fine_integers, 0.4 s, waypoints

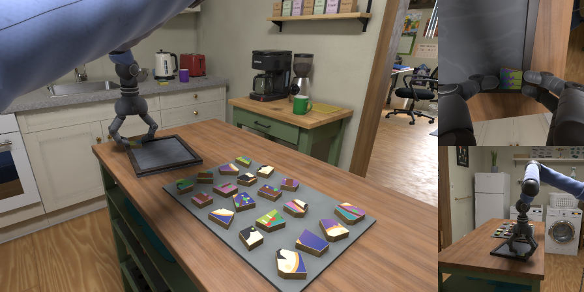R 612 311 28, -2 1 -100, -96 27 2, 44, tips 0 -34 159, 15 32 160, -15 32 160. Base. Camera 259 -584 403, 60 70 -39, 76 -65 0
61205,31088,2816,18990,-24954,-354,4352,0,-3418,15920,1517,3176,16027,-1517,3190,16048,0,0,0

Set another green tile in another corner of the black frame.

61417,29857,4876,18741,-25089,-229,4646,0,-3518,15920,1517,3376,16028,-1517,3390,16048,-7,1,0
